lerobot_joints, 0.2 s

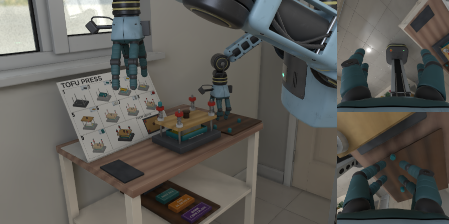R joints 45 114 -79 122 -91 55 -102, 264 -481 66, 0 1 -100, 37 -93 -1, 25, tips 19 -21 131, 19 21 131, -19 20 131, -19 -21 131. L joints 118 24 -99 80 -65 98 -34, 495 86 347, 0 0 -100, 0 -100 0, 112, tips 19 66 131, 19 -66 131, -19 -66 131, -19 66 131. Torso joints 687. Base. Camera 334 778 489, 11 -95 -31, -99 -10 -3
{"right_j1.pos": 45.1, "right_j2.pos": 114.3, "right_j3.pos": -78.6, "right_j4.pos": 122.4, "right_j5.pos": -90.8, "right_j6.pos": 55.3, "right_j7.pos": -101.5, "right_grip.pos": 23, "right_thumb_x.pos": 18.6, "right_thumb_y.pos": -20.9, "right_thumb_z.pos": 130.9, "right_index_x.pos": 18.6, "right_index_y.pos": 20.8, "right_index_z.pos": 131.4, "right_middle_x.pos": -18.6, "right_middle_y.pos": 20.4, "right_middle_z.pos": 130.8, "right_ring_x.pos": -18.6, "right_ring_y.pos": -20.8, "right_ring_z.pos": 131.1, "left_j1.pos": 118.5, "left_j2.pos": 23.7, "left_j3.pos": -98.9, "left_j4.pos": 79.7, "left_j5.pos": -65.0, "left_j6.pos": 97.5, "left_j7.pos": -34.4, "left_grip.pos": 100, "left_thumb_x.pos": 18.6, "left_thumb_y.pos": 66.1, "left_thumb_z.pos": 131.0, "left_index_x.pos": 18.6, "left_index_y.pos": -66.1, "left_index_z.pos": 131.0, "left_middle_x.pos": -18.6, "left_middle_y.pos": -66.1, "left_middle_z.pos": 131.0, "left_ring_x.pos": -18.6, "left_ring_y.pos": 66.1, "left_ring_z.pos": 131.0, "t1.pos": 687.3, "forward.pos": 0.0, "left.pos": 0.0, "turn_left.pos": 0.0}

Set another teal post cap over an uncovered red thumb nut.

{"right_j1.pos": 44.4, "right_j2.pos": 113.5, "right_j3.pos": -79.1, "right_j4.pos": 122.1, "right_j5.pos": -92.2, "right_j6.pos": 54.3, "right_j7.pos": -101.5, "right_grip.pos": 23, "right_thumb_x.pos": 18.6, "right_thumb_y.pos": -20.9, "right_thumb_z.pos": 130.7, "right_index_x.pos": 18.6, "right_index_y.pos": 20.0, "right_index_z.pos": 131.4, "right_middle_x.pos": -18.6, "right_middle_y.pos": 19.7, "right_middle_z.pos": 131.1, "right_ring_x.pos": -18.6, "right_ring_y.pos": -20.9, "right_ring_z.pos": 131.0, "left_j1.pos": 118.5, "left_j2.pos": 23.7, "left_j3.pos": -98.9, "left_j4.pos": 79.7, "left_j5.pos": -65.0, "left_j6.pos": 97.5, "left_j7.pos": -34.4, "left_grip.pos": 100, "left_thumb_x.pos": 18.6, "left_thumb_y.pos": 66.1, "left_thumb_z.pos": 131.0, "left_index_x.pos": 18.6, "left_index_y.pos": -66.1, "left_index_z.pos": 131.0, "left_middle_x.pos": -18.6, "left_middle_y.pos": -66.1, "left_middle_z.pos": 131.0, "left_ring_x.pos": -18.6, "left_ring_y.pos": 66.1, "left_ring_z.pos": 131.0, "t1.pos": 687.3, "forward.pos": 0.0, "left.pos": 0.0, "turn_left.pos": 0.0}
